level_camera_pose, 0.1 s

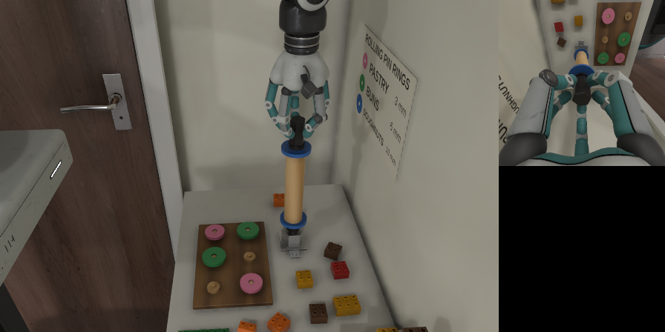R 81 392 704, -1 100 1, -61 -1 79, 37, tips 0 -27 147, 25 -8 147, 15 21 147, -16 21 147, -25 -8 146. Base. Camera 1444, -2 57 82, 100 3 0
R520598426499600501439499579037t500500500i500500500m500500500r500500500l500500500 B500500500

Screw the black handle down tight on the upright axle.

R520598426500600501439500579035t500502500i499501500m499499500r502498500
